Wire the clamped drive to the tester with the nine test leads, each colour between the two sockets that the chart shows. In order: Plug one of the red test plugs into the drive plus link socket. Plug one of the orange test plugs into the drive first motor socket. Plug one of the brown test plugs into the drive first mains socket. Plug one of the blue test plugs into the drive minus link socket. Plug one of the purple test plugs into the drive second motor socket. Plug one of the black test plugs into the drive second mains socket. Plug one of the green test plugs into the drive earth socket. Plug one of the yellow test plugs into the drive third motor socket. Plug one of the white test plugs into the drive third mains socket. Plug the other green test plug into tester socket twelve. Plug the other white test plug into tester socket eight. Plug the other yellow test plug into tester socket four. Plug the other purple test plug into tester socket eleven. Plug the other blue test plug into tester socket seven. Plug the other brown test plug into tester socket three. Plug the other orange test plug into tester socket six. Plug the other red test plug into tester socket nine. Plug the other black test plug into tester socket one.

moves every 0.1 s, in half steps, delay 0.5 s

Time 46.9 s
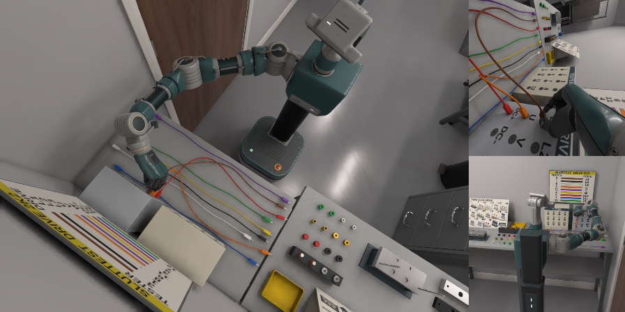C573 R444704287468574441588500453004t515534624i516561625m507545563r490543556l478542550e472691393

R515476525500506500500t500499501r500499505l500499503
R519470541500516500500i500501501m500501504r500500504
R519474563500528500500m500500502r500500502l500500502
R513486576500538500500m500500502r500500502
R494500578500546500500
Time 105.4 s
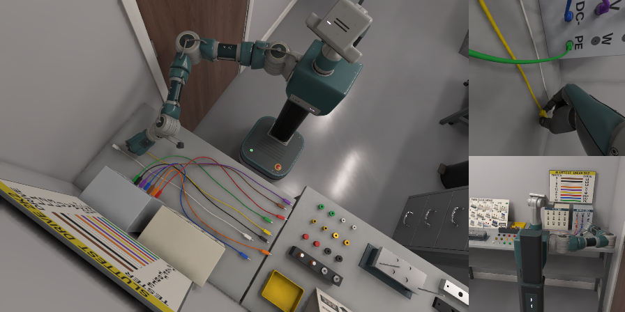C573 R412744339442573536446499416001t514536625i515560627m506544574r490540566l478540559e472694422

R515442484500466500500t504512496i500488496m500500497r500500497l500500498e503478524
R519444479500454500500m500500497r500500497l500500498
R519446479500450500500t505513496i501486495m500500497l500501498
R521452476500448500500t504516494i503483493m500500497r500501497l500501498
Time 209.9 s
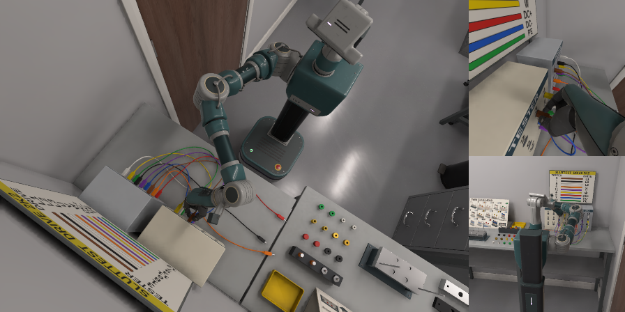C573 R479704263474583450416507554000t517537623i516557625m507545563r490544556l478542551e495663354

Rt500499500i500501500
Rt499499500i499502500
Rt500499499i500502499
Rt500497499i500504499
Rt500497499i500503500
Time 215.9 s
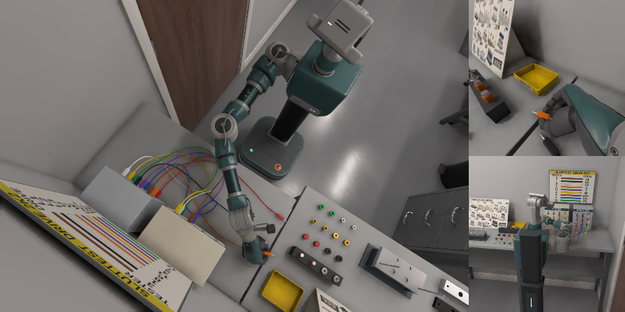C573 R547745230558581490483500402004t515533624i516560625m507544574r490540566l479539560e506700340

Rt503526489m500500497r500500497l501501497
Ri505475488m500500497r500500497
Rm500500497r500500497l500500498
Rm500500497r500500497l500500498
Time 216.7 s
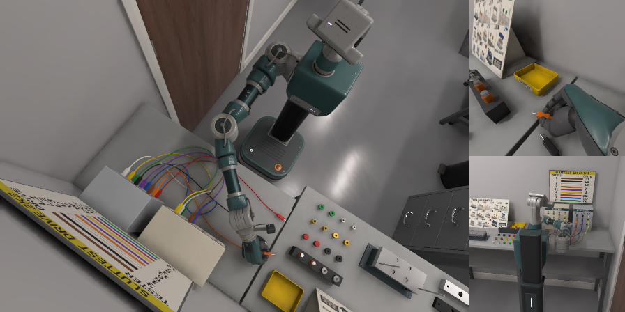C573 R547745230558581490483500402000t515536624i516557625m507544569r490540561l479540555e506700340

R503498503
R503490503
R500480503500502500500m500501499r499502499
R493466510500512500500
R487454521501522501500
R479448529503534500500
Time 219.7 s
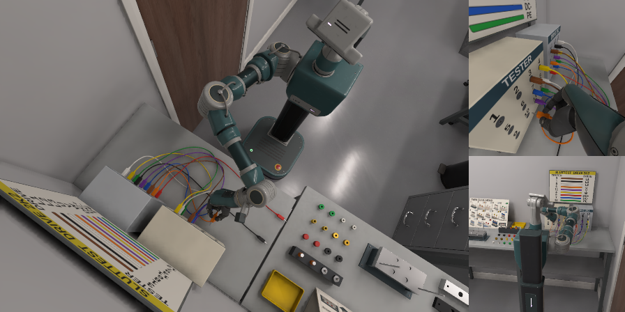C573 R496715262475582449416507553000t515536624i516557625m507545563r490543556l478541551e498667350

R504498501
hold
hold
hold
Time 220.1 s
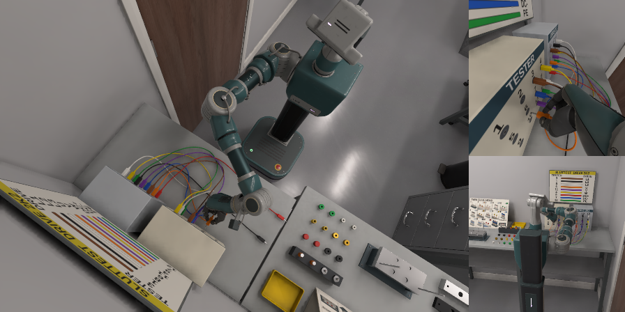C573 R493717260472583451418507558000t515536624i516557625m507545563r490543556l478541551e501669346

hold
R503498500
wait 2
R500498497
R498496493499500499500
R497498489
R495498488t505526489
R497500489
R498500493
hold
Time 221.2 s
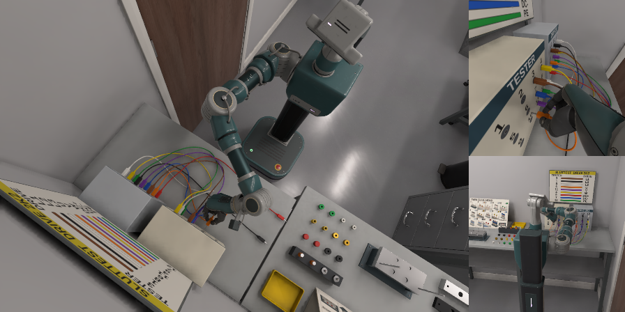C573 R493716260472583451418507557000t515536624i516557625m507545563r490543556l478541551e501669346

hold
hold
R500500497t506535482i507467481
R500500494t506537480i508465479
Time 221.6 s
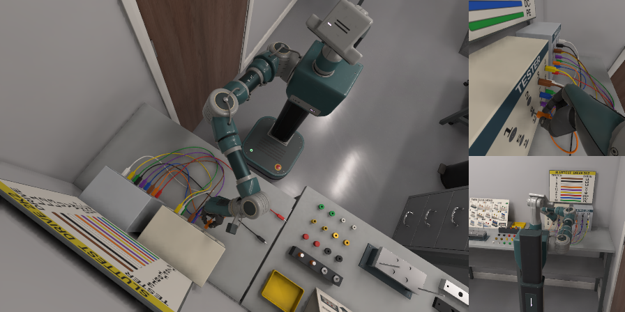C573 R492716257473583451418507557000t515536624i516557625m507545563r490543556l478541551e502669345

R500500492
R498500490
R499500489
R496500486
R495502485
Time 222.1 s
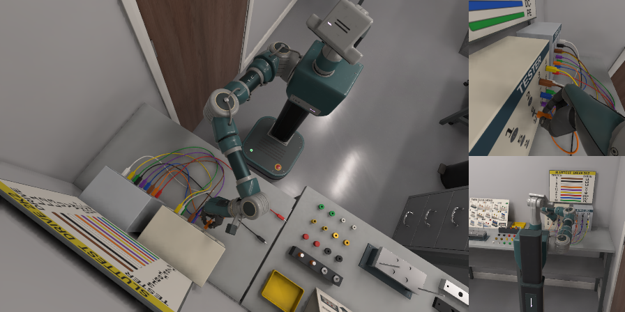C573 R491716257473583451418507557000t515536624i516557625m507545563r490543556l478541551e502669345

R493502483
hold
R496502486t509535481i508463478
hold
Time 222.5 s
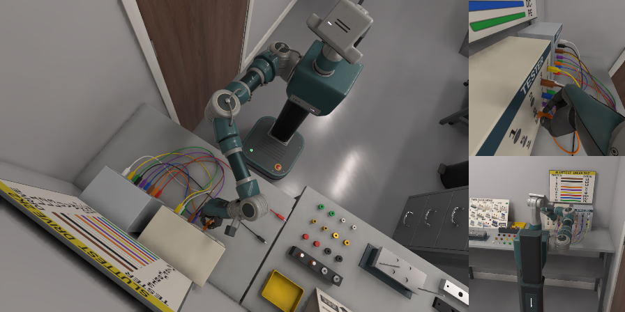C573 R491716256473583451419507558000t514537623i516557625m507545563r490543556l478541551e504670344

R500500492
R501500496
R503500503
R506498505
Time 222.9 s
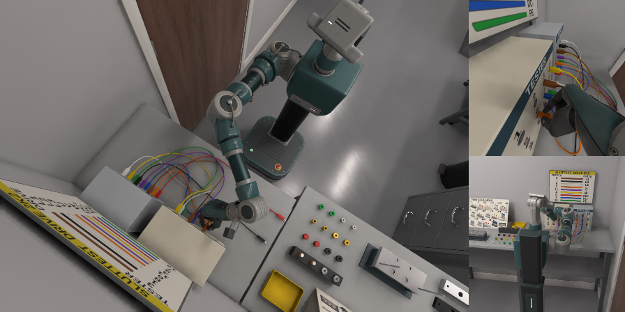C573 R490716255473583451419507558000t513537623i516558625m507545563r490543556l478541551e505670343

R509498508500500500500
hold
hold
R506496505
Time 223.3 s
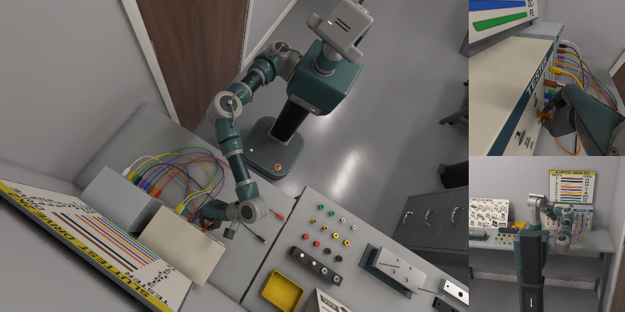C573 R490716255473583451419507558000t513537623i516558625m507545563r490543556l478541551e505670343

hold
Rt505528486i505471485
Rt502510497i502490497
Rt500499500i500501500
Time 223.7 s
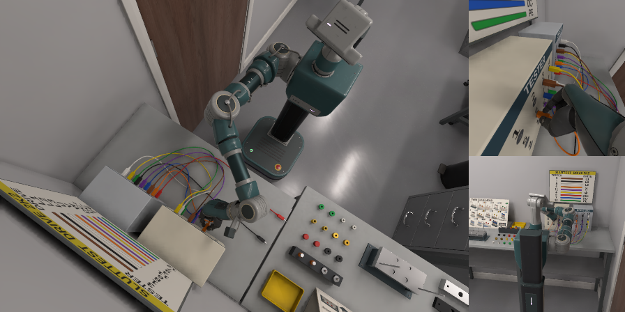C573 R490717255473583451419507558000t515537623i516557625m507545563r490543556l478541551e503670344

Ri499501500
Rt499499499i499501499
Rt499498499i499501499
Rt500497500i500503500
Rt500497500i500503500
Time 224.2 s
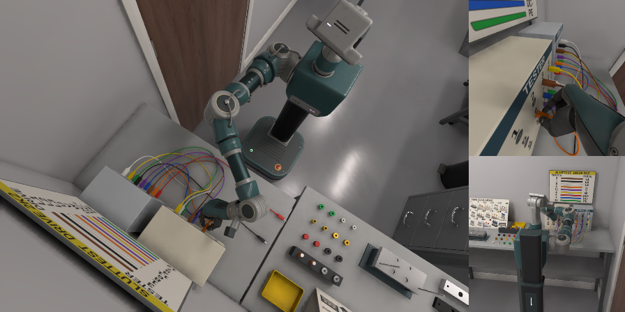C573 R491716256473583451419507558001t516536624i517558626m507545563r490543556l478541551e503669344

Rt500497500i500502500m500499503r500499502l500499501
R504494504t499498501i499501500m500500504r500499504l500499503
R509486508t500499501m500499508r501497505l501497504
R519476520499492501500r500499506l501499505
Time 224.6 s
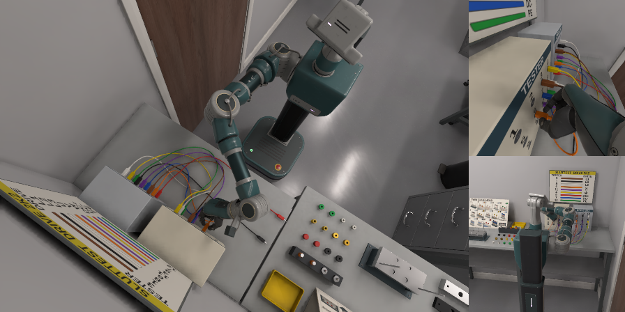C573 R491716256473583451419507558005t515533623i516561625m507545563r490543556l478541551e503669344

R533470529499484501500m499501504
R547476540499472501500m499500502r500501503l500500503
R563486543499462501500m500500502r500500502
R575498543499454501500m500499503r500500502l500500502
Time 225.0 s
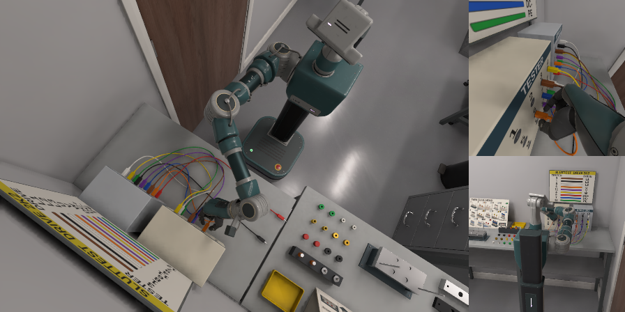C573 R491716256473583451419507558009t515530624i515564625m507545566r490541559l478540553e503669344

R583506537500450503500m500500502
R587514529500448503500
R589516524499448501500
R589518521499448501500
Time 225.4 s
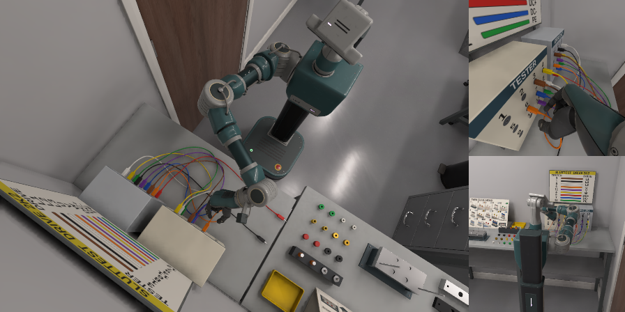C573 R499711263480582447411507544009t515530624i515564625m506544572r490541564l478539558e498665350

R589520518499448501500
R589524515499448501500
R586526512497448503500
R578532509497448503500e493514502
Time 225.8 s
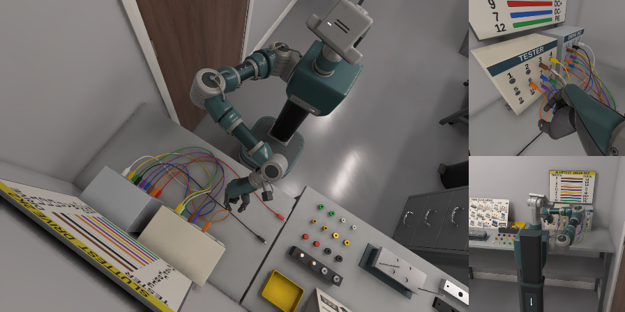C573 R517712270499581442401505509009t515530624i515564625m506544574r490541566l478539559e492663358

R572538503499448501500
R565546497499450501500
R556552491499452501500
R547552486499458501500
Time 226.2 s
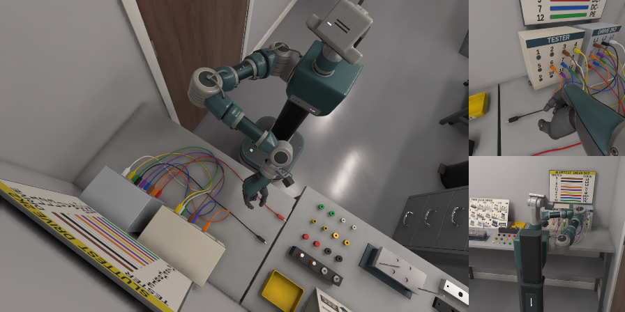C573 R537717273520581445405504471009t515530624i515564625m506544574r490541566l478539559e490665360

R536548484497464500500
R525538487497474500500
R512524492499484501500
R505512497500492500500
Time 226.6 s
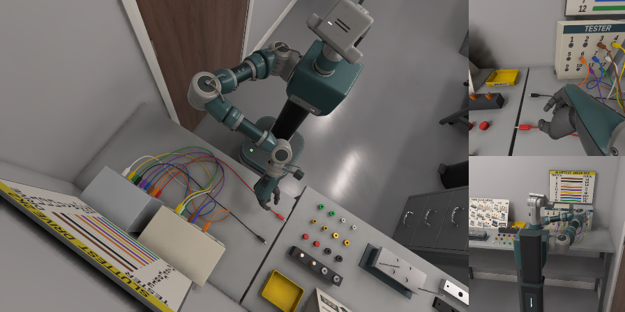C573 R552726273538581455422501437009t515530624i515564625m506544574r490541566l478539559e489669359

hold
hold
R503498500
R504500498
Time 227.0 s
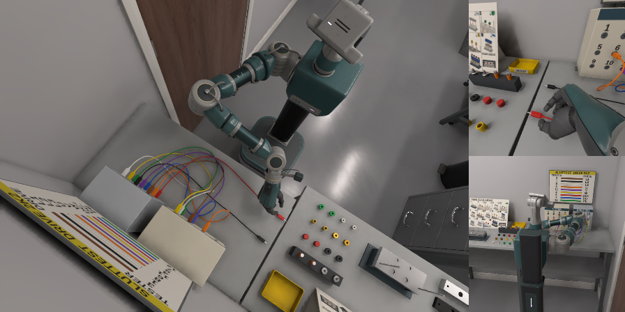C573 R559735271547581464439500421009t515530624i515564625m506544574r490541566l478539559e488676358

R505502494
R508506488
R512512481
R514520475500502500500
R513524477
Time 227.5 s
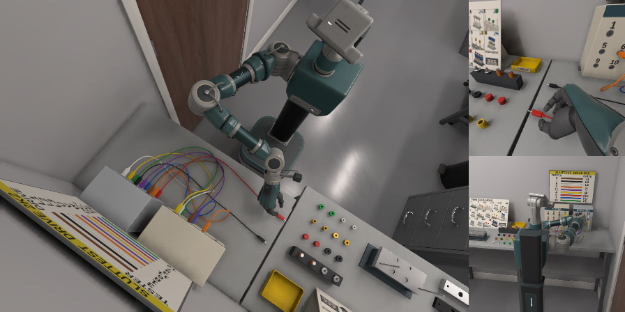C573 R559736271548581465441500419009t515530624i515564625m506544574r490541566l478539559e488677358

R510522482e512512484
R507520490e511506488
R504518496e507510493
R503514500
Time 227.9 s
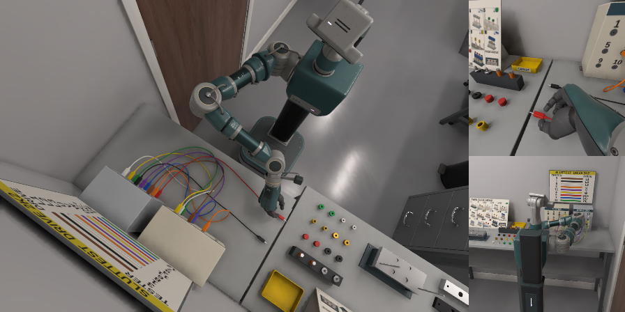C573 R560738268548581465441500419009t515530624i515564625m506544574r490541566l478539559e490678355

R501506501
hold
Rt499499500
hold
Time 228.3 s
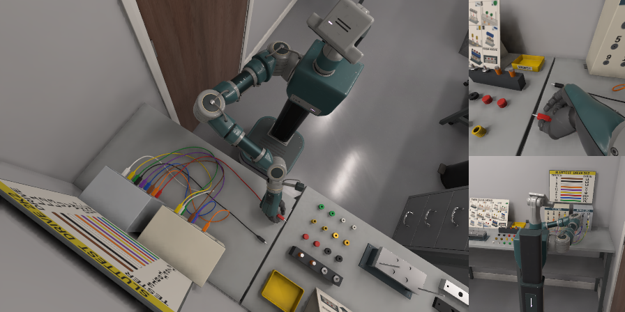C573 R562743264547581465440500420009t515530624i515564625m506544574r490541566l478539559e493681352

hold
R503500500t499504500i500496500
hold
R503498500i500496500
Rt499504500i500496500
Rt500504500i501496500
Rt500500499i500499500
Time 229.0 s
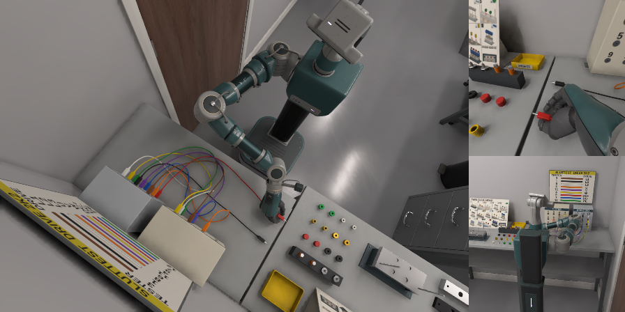C573 R562744264547581465440500420009t516530624i515564625m506544574r490541566l478539559e493682351

Rt501510496i502490496m500500499r500500499l501500499
Rt502518493i503482492m500500497r500500497l501500497
R503492500t501512497i502489496
R500482500500504500500m500500497r500500497l501500497
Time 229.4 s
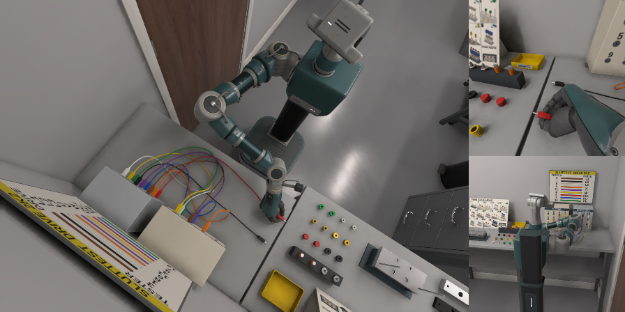C573 R562744264547581465440500420003t515534624i516559626m506544574r490541566l478539559e493682351

R490468502500512500500m500500497r500500497
R477460501500520500500m500500497l500500498
R463458499501534499500m500500497r500500497l500500498
R452462497501544499500
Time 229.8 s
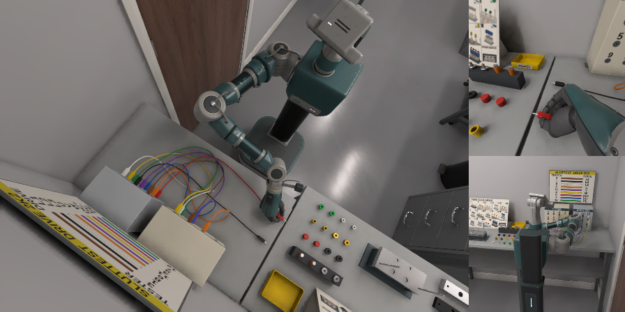C573 R562744264547581465440500420001t515535624i516557625m506544573r490541564l479539558e493682351

R445468496503550500500t502513496i502488496m500500497r500501497l500501498
R440474495503552500500t502515494i502485494m500500497
R439480493503554497500t502518493i502482492m500500497l500501498
R439482493503554497500t503520492i503479491m500501497r500501498l500501499
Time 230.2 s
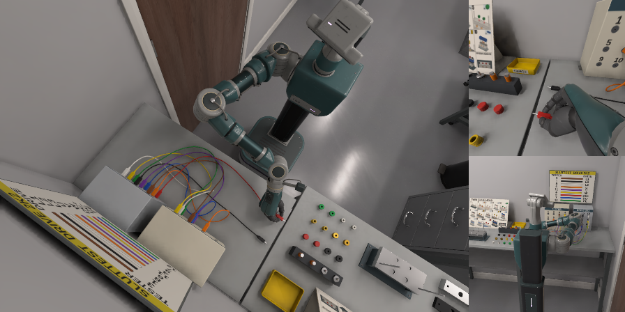C573 R559738264545581461434500425001t515535624i517558625m506544569r490541561l479539555e492679352

R436484494501554499500t503523491i504477490l500501499
R436484494501554499500t504525489i505475488r499501499l500501499
R437486492501554499500r499501499
R439490491503554500500
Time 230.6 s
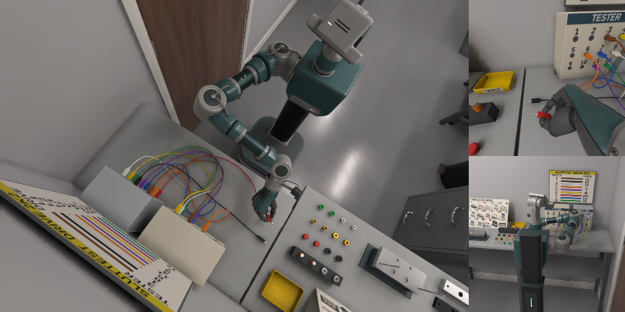C573 R547731262530581449412502453000t515536624i517558625m506544565r490541558l479540553e493675352

R440494489504554498500t504522491i504478490
R438496488503552497500t502514495i502486494
R441504482501550499500t502510497i502490496
R446510479501548499500
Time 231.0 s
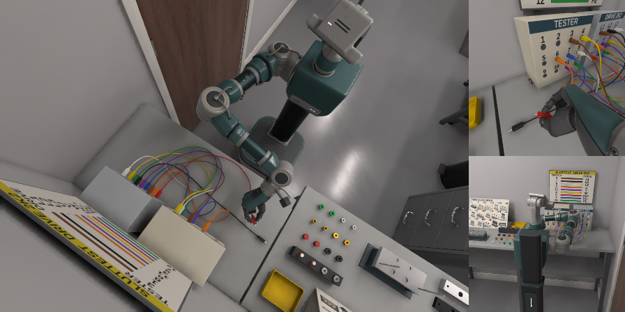C573 R532728261509581442401505491000t515536624i518557625m506545563r490542556l478541551e496674349

R456516477501538499500t502512496i502488496
R469514478500526500500t502511496i502489496
R481512483500514500500
R491506489
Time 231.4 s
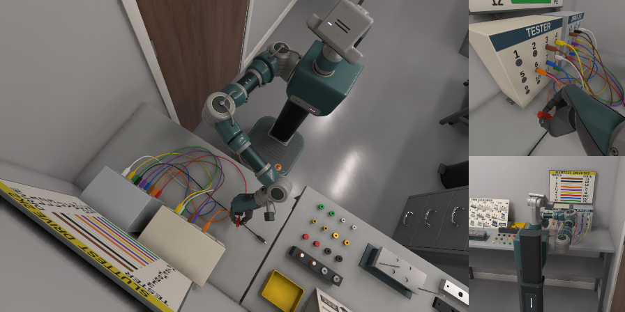C573 R517726259488582444405507530000t515536624i516557625m506545562r490543556l478542551e501675345

R498502496i501489496
hold
hold
hold
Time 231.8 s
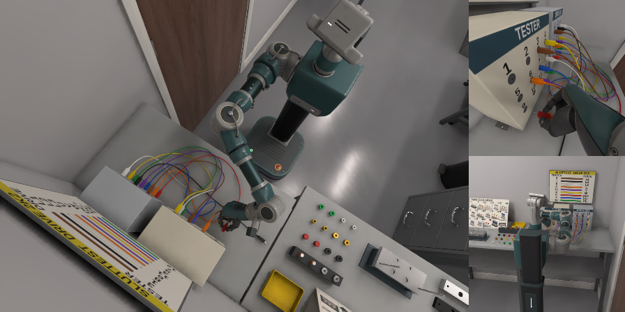C573 R506729254474583450417507556001t516536624i516558625m506545562r490543556l478542551e508678339

hold
R501500499500500503500
R498500496
R497500492
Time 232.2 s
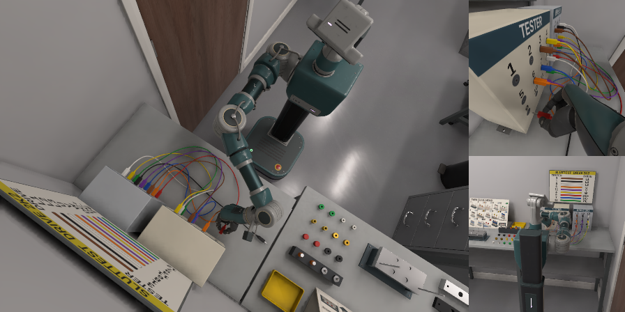C573 R505730253473583451419508558001t516535624i516558625m507545562r490543556l478542551e509679337

R495500490
R495500490
R497500492
R498500493
R500500494
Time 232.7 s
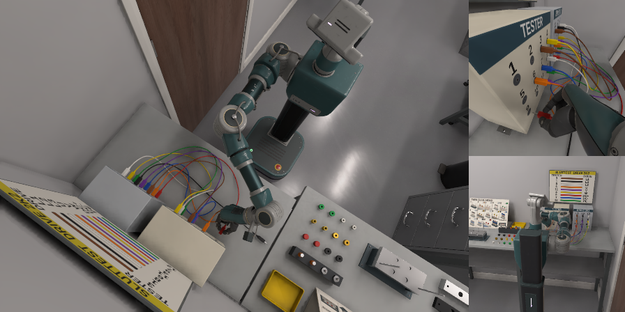C573 R504730252472583451418507558001t516535624i516558625m507545562r490543556l478542551e510679337

Rt501512496i502488495
Rt502515495i503485494
Rt502517494i503482493
Rt503520492i503480491
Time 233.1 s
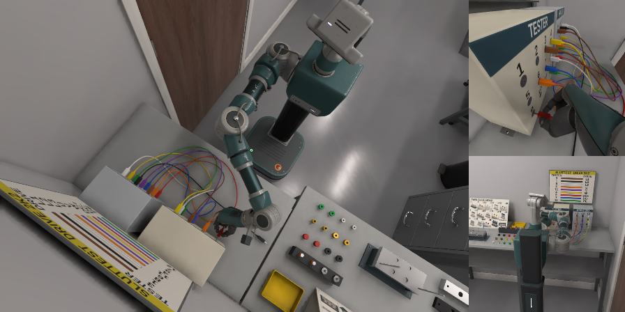C573 R503730250472583451419507558001t516535624i516558625m507545562r490543556l478542551e512680336

Rt504526488i505474487
R501500499t506535482i508465480
R500500497t506536481i508464479
R498500493
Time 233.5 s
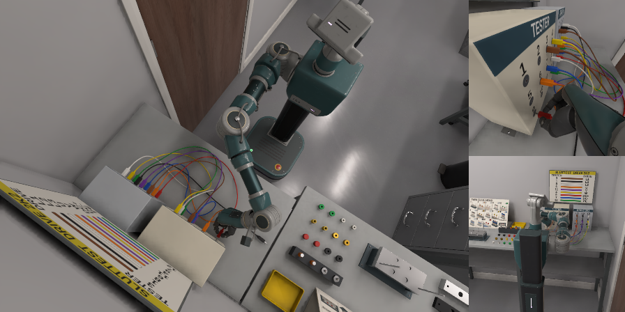C573 R503731249472583451418506558001t515536623i516558625m507545562r490543556l478542551e512680336

R497500489i508464478
R497500489
R496500486
R495500485
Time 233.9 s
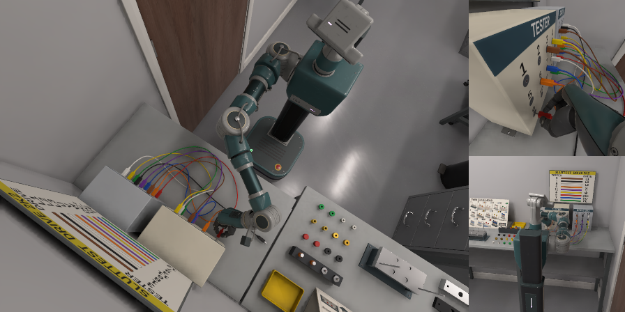C573 R502731249472583451419506558000t515537623i516557625m507545562r490543556l478542551e512680336

R495500485
R497500489
R497500489
hold
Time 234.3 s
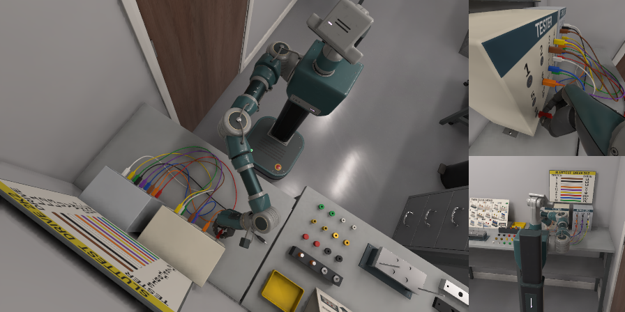C573 R502731248472583451419506558000t514537623i516558625m507545562r490543556l478542551e514681335

hold
R500500497t509534482
R500500503
R503500505
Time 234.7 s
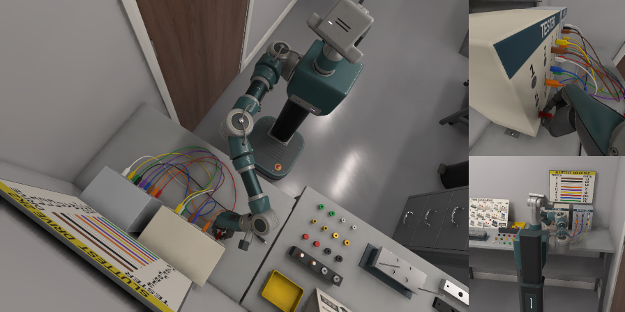C573 R501731247472583452419506558000t513538623i516558625m507545562r490543556l478542551e515681334

R506498508
R507498507
Rt507532483i507466481
Rt507533482i508465480
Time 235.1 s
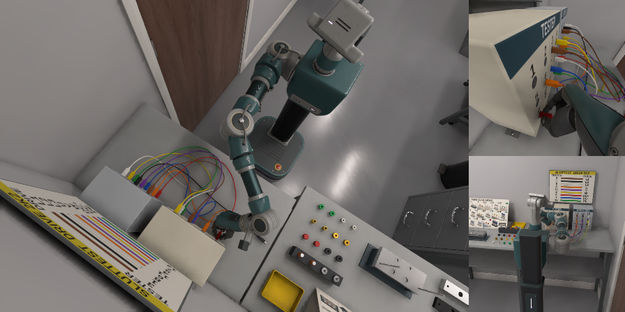C573 R501730247472583452419506558000t513538623i516558625m507545562r490543556l478542551e515681334

Rt507535481i508464478
Rt505528487i506472485
Rt501510497i502490497
Rt500499500i500501500
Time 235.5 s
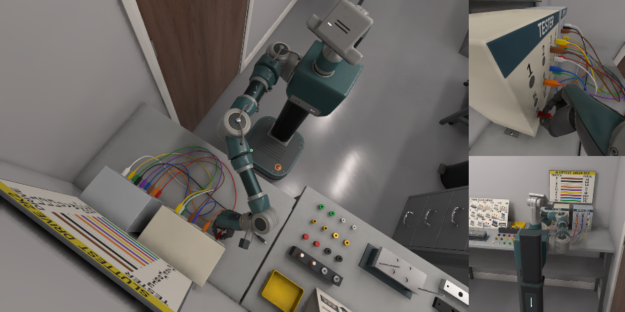C573 R501731247472583451418506558000t515537623i516557625m507545562r490543556l478542551e513680335

Rt500499500i500501500
Rt500499499i500501499
Rt500499499i500502499
Rt500497500i500503500
hold
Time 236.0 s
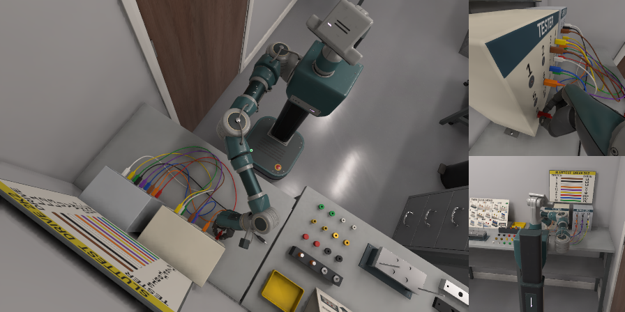C573 R501731248472582451418506558000t516536624i516558625m507545562r490543556l478542551e513680335

R503498503t499497500m500500502r500499502l500499501
R505492507t499498500i499501500m500497504r500498506l501498505
R508484510500498500500t499499501m500500505r500499504l500499504
R516474515499490501500m500498505l501498503e480492514
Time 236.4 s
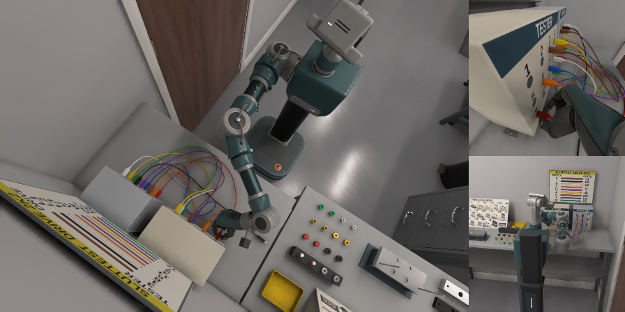C573 R502730248472583451418506558004t516534623i516560625m507545562r490543556l478542551e513680335

R525470523499478501500m500500507r500499505l501499504
R535474526499464501500
R543484527499452501500r500500504
R548494522500446503500m500501502r500500502l500500502
